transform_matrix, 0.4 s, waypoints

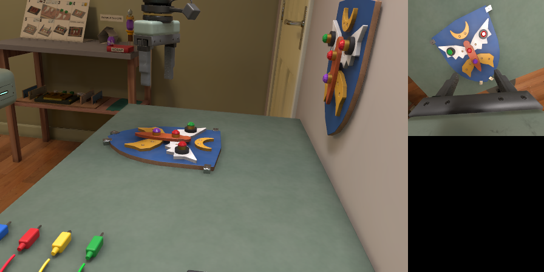R 553 70 168, 1 0 -100, -37 -93 -1, 80. Camera 727 -701 332, -7 93 -36, 99 10 6
matrix: 0.930 -0.366 0.015 0.553 -0.366 -0.931 0.000 0.070 0.014 -0.005 -1.000 0.168; gripper: 0.080

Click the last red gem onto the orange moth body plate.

matrix: 0.930 -0.367 0.010 0.547 -0.367 -0.930 -0.001 0.069 0.010 -0.003 -1.000 0.173
